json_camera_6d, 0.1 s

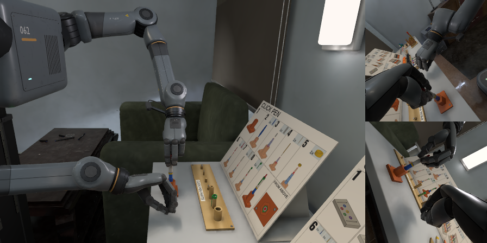R -42 228 655, 54 84 11, 76 -54 38, 0, tips 17 41 123, 24 52 124, 6 50 124, -13 51 121. L -38 123 778, -2 95 30, -9 -30 95, 3, tips 17 -36 123, 24 -56 124, 6 -53 124, -13 -41 59. Base. Camera 466, 3 -95 -30
{"right": {"position": [-0.042, 0.228, 0.655], "rotation": [-0.376, 0.115, 0.920, 0.756, -0.536, 0.376], "gripper": 0.000, "thumb": [0.017, 0.041, 0.123], "index": [0.024, 0.052, 0.124], "middle": [0.006, 0.050, 0.124], "ring": [-0.013, 0.051, 0.121]}, "left": {"position": [-0.038, 0.123, 0.778], "rotation": [-0.996, 0.002, -0.089, -0.085, -0.297, 0.951], "gripper": 0.003, "thumb": [0.017, -0.036, 0.123], "index": [0.024, -0.056, 0.124], "middle": [0.006, -0.053, 0.124], "ring": [-0.013, -0.041, 0.059]}, "base": [0.000, 0.000, 0.000]}

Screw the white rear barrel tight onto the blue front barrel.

{"right": {"position": [-0.042, 0.228, 0.655], "rotation": [-0.376, 0.114, 0.920, 0.756, -0.536, 0.375], "gripper": 0.000, "thumb": [0.017, 0.043, 0.123], "index": [0.024, 0.050, 0.123], "middle": [0.006, 0.050, 0.123], "ring": [-0.013, 0.052, 0.121]}, "left": {"position": [-0.038, 0.123, 0.777], "rotation": [-0.914, -0.142, 0.379, 0.404, -0.256, 0.878], "gripper": 0.000, "thumb": [0.017, -0.045, 0.120], "index": [0.023, -0.049, 0.122], "middle": [0.006, -0.050, 0.122], "ring": [-0.013, -0.041, 0.058]}, "base": [0.000, 0.000, 0.000]}
